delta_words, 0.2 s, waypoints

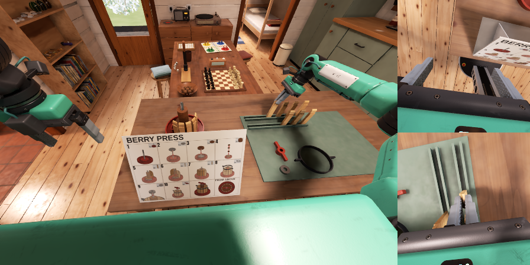R 439 473 590, -34 94 -2, -7 -1 100, 7. L -320 280 196, 0 100 0, 100 0 9, 110. Base. Camera 617, 0 79 61, 100 0 0

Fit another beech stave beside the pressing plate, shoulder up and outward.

R left 5 up 42 tipaway 0 close 7 L left 1 near 1 cw 1 B500500500
